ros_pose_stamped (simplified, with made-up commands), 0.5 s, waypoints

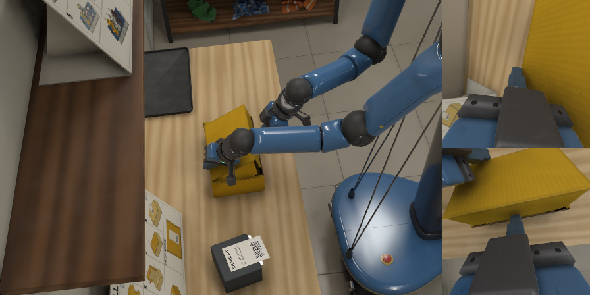R 541 27 111, 53 0 -85, 0 -100 0, 0. L 710 83 85, 48 -34 -81, -87 -3 -50, 0. Base. Camera 660 1222 1580, 0 -62 -78, -99 10 -8
right_pose: {position: {x: 0.5407, y: 0.0272, z: 0.1110}, orientation: {x: 0.962, y: -0.002, z: 0.274, w: 0.002}}
right_gripper: {position: 0.0000}
left_pose: {position: {x: 0.7103, y: 0.0834, z: 0.0852}, orientation: {x: -0.650, y: 0.695, z: -0.302, w: 0.062}}
left_gripper: {position: 0.0000}
base: {forward: 0.0000, left: 0.0000, turn_left: 0.000}

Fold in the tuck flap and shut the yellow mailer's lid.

right_pose: {position: {x: 0.5426, y: 0.0276, z: 0.0898}, orientation: {x: 0.961, y: 0.000, z: 0.276, w: 0.003}}
left_pose: {position: {x: 0.7086, y: 0.0831, z: 0.0803}, orientation: {x: -0.620, y: 0.686, z: -0.361, w: 0.121}}
base: {forward: 0.0000, left: -0.0003, turn_left: -0.001}
